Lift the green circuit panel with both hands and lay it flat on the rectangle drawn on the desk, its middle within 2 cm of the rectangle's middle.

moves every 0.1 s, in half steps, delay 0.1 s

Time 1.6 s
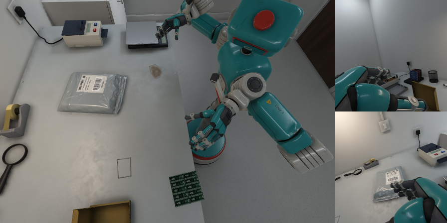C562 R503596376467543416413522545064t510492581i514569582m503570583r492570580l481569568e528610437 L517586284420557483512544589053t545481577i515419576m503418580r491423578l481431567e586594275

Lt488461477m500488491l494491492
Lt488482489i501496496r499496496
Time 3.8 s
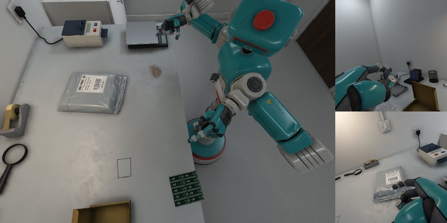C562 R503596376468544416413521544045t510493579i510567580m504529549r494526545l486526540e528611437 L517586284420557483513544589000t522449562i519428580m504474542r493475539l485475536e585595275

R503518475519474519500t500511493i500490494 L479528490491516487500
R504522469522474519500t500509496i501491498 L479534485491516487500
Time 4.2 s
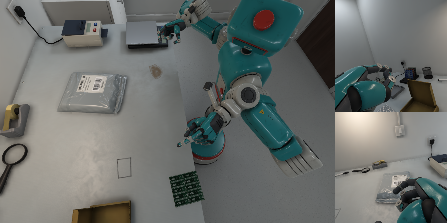C562 R504601369478553418404501527022t510508572i510551573m504529549r494527544l486526540e527613435 L512594281424564489529548583000t522449562i519428580m504474542r493475539l485475536e581605271

R505532456520472520500t501512498i502490497m500500499r500500498l500500498 L486548478490516488500
R506534454520472520500t500501500i500497500m499500500r500500499l500500499 L489552479490516488500
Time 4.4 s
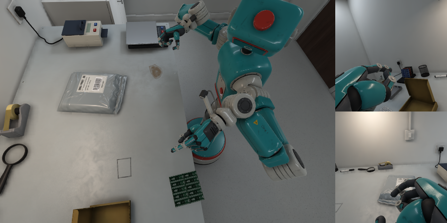C562 R504604365481557420402494519018t510511572i511550573m504529549r494527544l486526540e525615433 L510598279426567490534549580000t522449562i519428580m504474542r493475539l485475536e575618270

R507538451519474519500 L494556475490516488500
R508540450521474518500t500501500i500499500r500500501l500500501 L501558476490516488500
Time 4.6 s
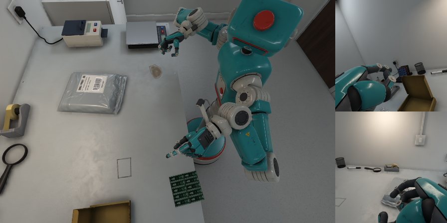C562 R504608360485561423401486508012t511515572i511545572m504529549r494527543l486526539e523617430 L509604276429570492541551576000t522449562i519428580m504474542r493475539l485475536e572629272

R507540448522474519500t501512496i502489495m500500499r500500499l500500499 L508560476490516488500
R506540446520474520500t500503499i500497499m501500500r500500501l500500501 L512562478490516488500
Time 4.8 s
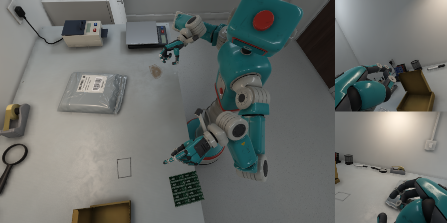C562 R505612354488566426402479498013t511514572i511545572m504529549r494527543l486526539e521619426 L509610274432573494548551572000t522449562i519428580m504474542r493475539l485475536e573637275

R507542444519474519500t500499501i499503502 L516564480489516486500
R508544442519474519500t500495502i499507503m500500501l500500501 L520564483489514486500
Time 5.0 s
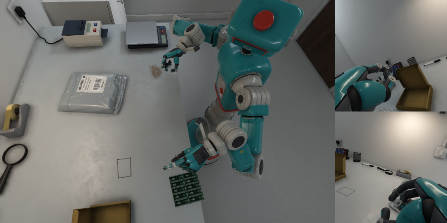C562 R506617348490571430405473486004t511520570i512540570m504529548r494527543l486526539e519621422 L510617271435576495554551567000t522449562i519428580m504474542r493475539l485475536e576644278

R508544442520474520500 L525564487490514488500
R507544444520472520500 L530564491491516487500
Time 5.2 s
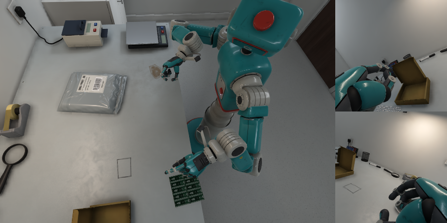C562 R506622342491575435409468475011t511516572i511545573m504529549r494527544l486526540e517623417 L512624269438579495560551562000t522449562i519428580m504474542r493475539l485475536e580649282

R508542445520472520500 L533562493491516487500
R508542445521474518500 L532562494490516488500
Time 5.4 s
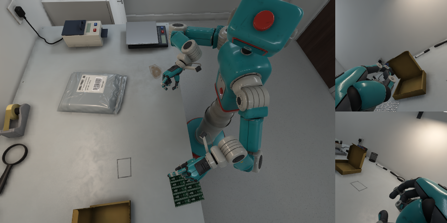C562 R507628334492580441416463460012t511516572i511546573m504529549r494527544l486526540e516624413 L516633268443582496567549555000t522449562i519428580m504474542r493475539l485475536e584653285

R508540445521474518500 L530560488490516488500
R507540448520474520500 L529558482490516488500
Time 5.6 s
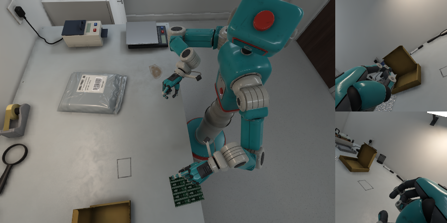C562 R508632330492583446421461452012t511516572i511546573m504529549r494527544l486526540e515624407 L519638267445584496571549550000t522449562i519428580m504474542r493475539l485475536e589655289

R507538451520474520500 L528556480490516488500
R508536452519474519500 L529554482490516485500
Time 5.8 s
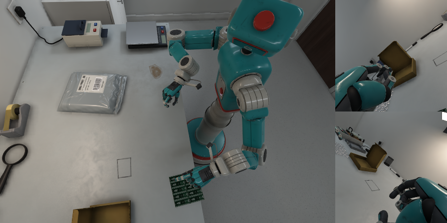C562 R508636324491587451429460442012t511516572i511546573m504529549r494527544l486526540e515624403 L522645265449586496576547544000t522449562i519428580m504474542r493475539l485475536e593656291

R507534455519474519500 L530550483490516485500
R506532458520474520500 L529546486490516488500
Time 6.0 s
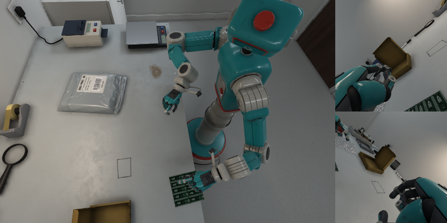C562 R509640319489589457438460433012t511516572i511546573m504529549r494527544l486526540e515624398 L525650262454589496581544538000t522449562i519428580m504474542r493475539l485475536e596655292

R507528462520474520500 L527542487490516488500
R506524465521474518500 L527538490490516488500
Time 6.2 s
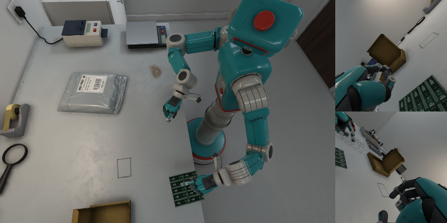C562 R509644315486592462448461424012t511516572i511546573m504529549r494527544l486526540e515622394 L528656261457590496585542532000t522449562i519428580m504474542r493475539l485475536e598655293

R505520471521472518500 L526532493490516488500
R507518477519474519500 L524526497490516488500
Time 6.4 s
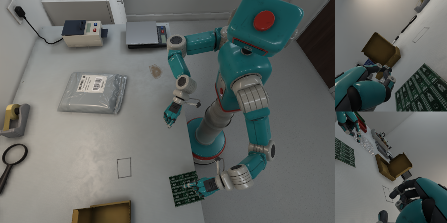C562 R509646311483593468458464416012t511516572i511546573m504529549r494527544l486526540e515620390 L530660259462592495589539525000t522449562i519428580m504474542r493475539l485475536e600654294

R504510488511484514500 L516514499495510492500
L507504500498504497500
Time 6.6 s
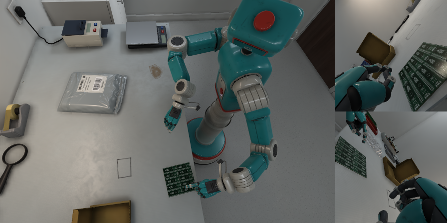C562 R510648309480594473468467411012t511516572i511546573m504529549r494527544l486526540e516619388 L533662259465594494592535519000t522449562i519428580m504474542r493475539l485475536e601654294

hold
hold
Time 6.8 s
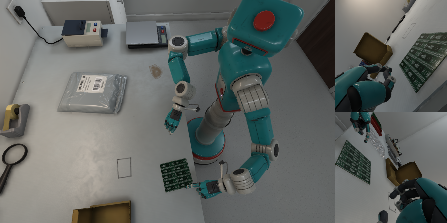C562 R509648308479594473470468410012t511516572i511546573m504529549r494527544l486526540e516619388 L533663259466594493592535518000t522449562i519428580m504474542r493475539l485475536e601653294

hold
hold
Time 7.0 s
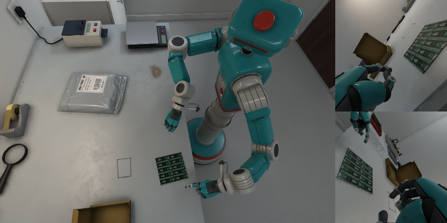C562 R509648308479594473470467410012t511516572i511546573m504529549r494527544l486526540e516619388 L533663259466594493592535518000t522449562i519428580m504474542r493475539l485475536e601653293

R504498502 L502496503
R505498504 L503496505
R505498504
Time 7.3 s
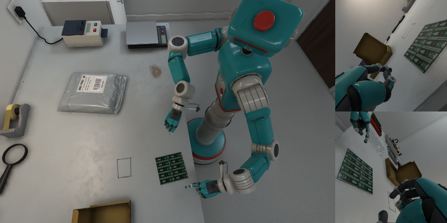C562 R510648308479594473470467410012t511516572i511546573m504529549r494527544l486526540e516619388 L533662259466594493592535518000t522449562i519428580m504474542r493475539l485475536e601653294

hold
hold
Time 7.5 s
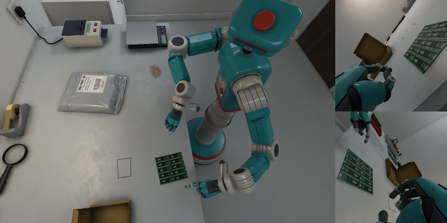C562 R510648309479594473470467410012t511516572i511546573m504529549r494527544l486526540e516619388 L533662259466594493592535518000t522449562i519428580m504474542r493475539l485475536e601654294

L475508535
L450520570
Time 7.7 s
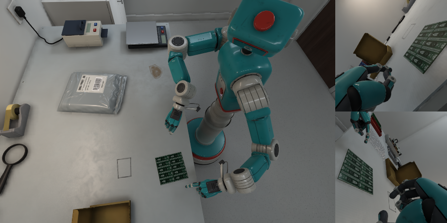C562 R510648309479594473470467410012t511516572i511546573m504529549r494527544l486526540e516619388 L531663261466594494592534518000t522449562i519428580m504474542r493475539l485475536e601654294

L439522586500500500500
L445522580
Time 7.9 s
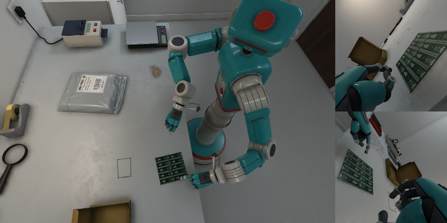C562 R510648309479594473470467410012t511516572i511546573m504529549r494527544l486526540e516619388 L525666270466594493592534518000t522449562i519428580m504474542r493475539l485475536e598657296

L466522550
L489524519
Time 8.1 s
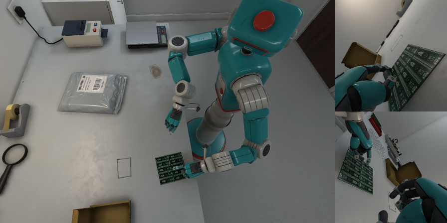C562 R510648309479594473469467410012t511516572i511546573m504529549r494527544l486526540e516619388 L520668276466594493592534518000t522449562i519428580m504474542r493475539l485475536e596660298

L500526504
L503522501
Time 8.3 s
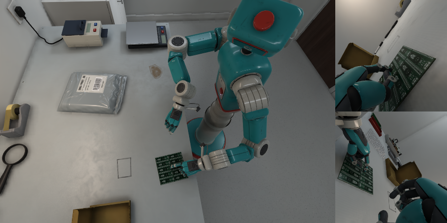C562 R510648309479594473470467410012t511516572i511546573m504529549r494527544l486526540e516619388 L520671277466594494592534518000t522449562i519428580m504474542r493475539l485475536e596660299

L503512501
hold
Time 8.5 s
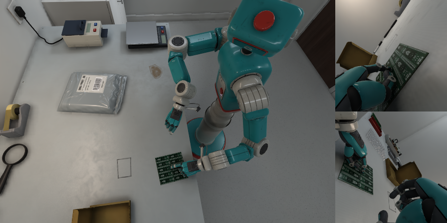C562 R510648309479594473470467410012t511516572i511546573m504529549r494527544l486526540e516619388 L520672277466594494592535518000t522448561i520425579m504474542r493475539l485475536e596660300

Lt499500501i499502501
Li499502501
L502502503t499501502
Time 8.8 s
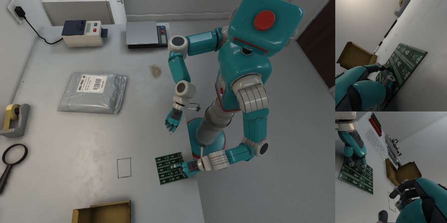C562 R510648309479594473470467410012t511516572i511546573m504529549r494527544l486526540e516619388 L520673277466594494592535518000t522448561i519425579m504474542r493475539l485475536e596660300

L501502521
L503500538i500503502
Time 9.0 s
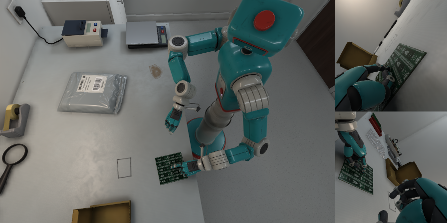C562 R510648309479594473470468410012t511516572i511546573m504529549r494527544l486526540e516619388 L520673278466594494592535518000t521447561i518424578m504474542r493475539l485475536e596661301

L503500550
L505498549t501502503i501505502
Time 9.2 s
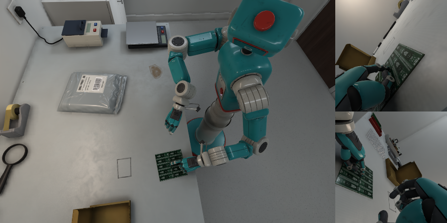C562 R510648309479594473470467410012t511516572i511546573m504529549r494527544l486526540e516619388 L520673284466594494592535518000t521447562i518424579m504474542r493475539l485475536e597662304

L504490533t501503503i501507503
L504476510501502497500i501507502
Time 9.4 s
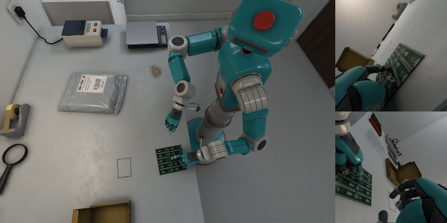C562 R510648309479594473469467411012t511516572i511546573m504529549r494527544l486526540e516619388 L520672287466594493592535518000t521449563i519426580m504474542r493475539l485475536e597663306

L503458486499516498500t500500499
L502442470500530500500i500500499
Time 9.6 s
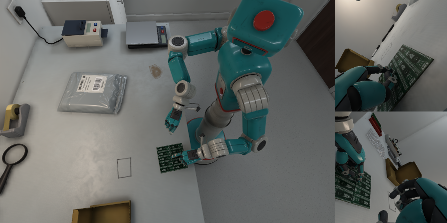C562 R510648309479594473470467410012t511516572i511546573m504529549r494527544l486526540e516619388 L521668286466594495593534514000t522450564i519431581m504474542r493475539l485475536e597661302

L503438456500536500500i500497499e487454423
L504442450500536500500e481456434
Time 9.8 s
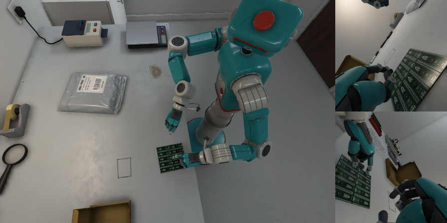C562 R510648309479594473470467410012t511516572i511546573m504529549r494527544l486526540e516619388 L521662281466594500594534502000t522449563i519430580m504474542r493475539l485475536e596656293

L503462467501524502500e486472459
L502484489
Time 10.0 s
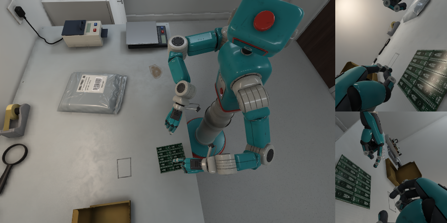C562 R510648309479594473470468410012t511516572i511546573m504529549r494527544l486526540e516619388 L521657277466594503594534493000t522449563i519428580m504474542r493475539l485475536e594653289

hold
L502498503
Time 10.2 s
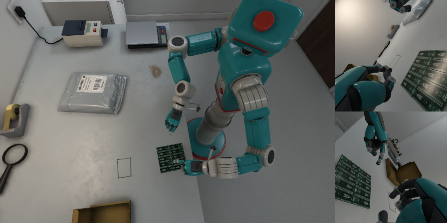C562 R510648309479594473470467410012t511516572i511546573m504529549r494527544l486526540e516619388 L521657277466594504594534492000t522449563i519428580m504474542r493475539l485475536e594652288

hold
Lt500504505i498500500m500500501
Lt498519515i495501500m500499502r500500501
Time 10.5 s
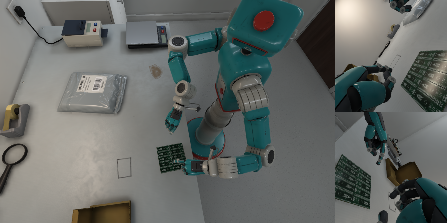C562 R510648309479594473470467410012t511516572i511546573m504529549r494527544l486526540e516619388 L521657277466594504594534492000t522449563i519428580m504474542r493475539l485475536e594652288

Lt495540519i493502500m500499505l500500501
Lt493552513i494503500r500499503l501500501
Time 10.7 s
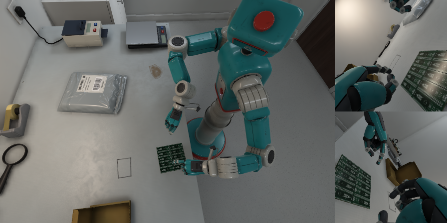C562 R510648309479594473470467410012t511516572i511546573m504529549r494527544l486526540e516619388 L521657277466594504594534492011t519472579i514429580m504473545r494475539l485475536e594652288

Lt492542505i495502500m500498505r500499503l501499503
Lt493527498r500499503
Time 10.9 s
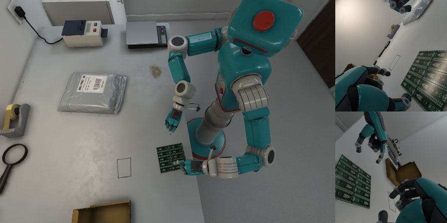C562 R510648309479594473470467410012t511516572i511546573m504529549r494527544l486526540e516619388 L521657277466594504594534492035t516496582i512430580m504472547r494474541l486475537e594652288

Lt494512498
hold
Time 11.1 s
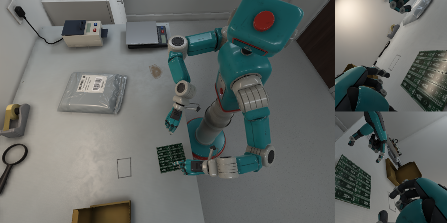C562 R510648309479594473470467410012t511516572i511546573m504529549r494527544l486526540e516619388 L521657277466594504594534492046t511507580i510431580m504471549r494474543l486474539e594652288

L501498502498502501500t499500498i500503498r500500501
R500502500 L497498499496510500500t500491494i500512492
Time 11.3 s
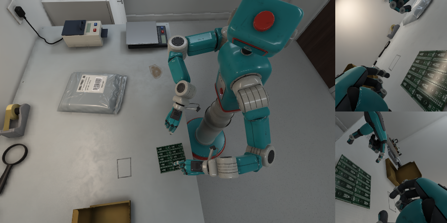C562 R510648309479594473470467410012t511516572i511546573m504529549r494527544l486526540e516619388 L521657277466594503594534492046t510508580i510431580m504471549r494474543l486474539e594652288

R498508497 L493498497496520500500t500489492i500511493
R496512493500502500500 L490500495496524500500t500489493i500510494
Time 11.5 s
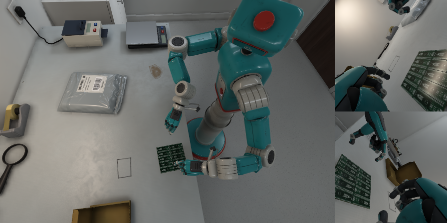C562 R509650308479594473469468410012t511516572i511546573m504529549r494527544l486526540e516619387 L520657276466594505592534482032t510498574i510442574m504471549r494474543l486474539e593651287

R495514492 L487500494496526500500t500491496i501509498
R494516490500502500500 L484500494494526502500t501489499i501511500
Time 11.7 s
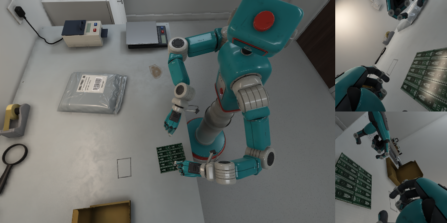C562 R509651307479594473469468411012t511516572i511546573m504529549r494527544l486526540e516620386 L518657275467594506591534476026t510495572i510445573m504471549r494474543l486474539e591650285

R494518490500502500500 L483502492495526503500t500495500i500503500
R492522488500502500500e508522483 L483504492497526502500t500487497i501511496m500500498r500500499l500500499
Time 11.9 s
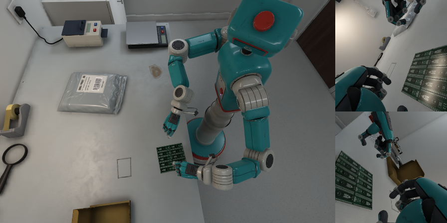C562 R508653306479594474468468411012t511516572i511546573m504529549r494527544l486526540e517621385 L516658274466594507588534466018t511489572i511451573m504471549r494474543l486474539e589649283

R492524488500502500500e511532484 L483506492496526500500t499500500i500503500m501500500r500500501l500500501
R494524490500502500500 L483506492494524502500t500501500l500500501
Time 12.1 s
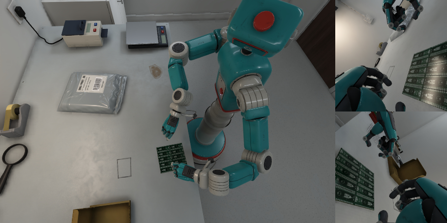C562 R507656304479594474467468411012t511516572i511546573m504529549r494527544l486526540e518625383 L514658273467594509584534457010t510484571i511456571m504471548r494474543l486474539e586647281

R495522492500504500500 L486506492494524502500t501499500i500501501m500500501r500500501l500500501
R496518493 L490506495496526500500t502487496i502511495m500500499r500500499l500500498
